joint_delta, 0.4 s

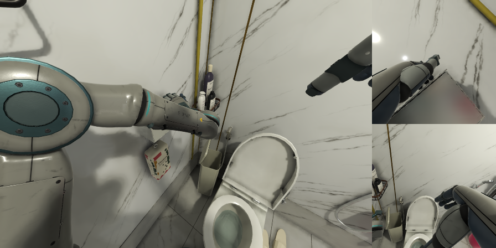R joints 14 143 -124 98 74 139 -133, 303 -156 1411, 32 24 -92, 61 -79 0, 93, tips 15 -10 122, 21 103 119, 4 105 123, -13 105 119, -28 101 98. L joints 149 1 39 103 -71 -108 159, 595 120 1145, 50 50 -71, -51 -50 -70, 0, tips 64 -95 79, 23 -89 110, 5 -95 116, -14 -89 111, -33 -77 96. Torso joints 792. Camera 134 10 1458, 76 9 -64, 12 -99 0

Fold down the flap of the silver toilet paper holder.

R500497500503500499502500 L496509561488429533443500i500501500m500503500r500503500l500500500 T501
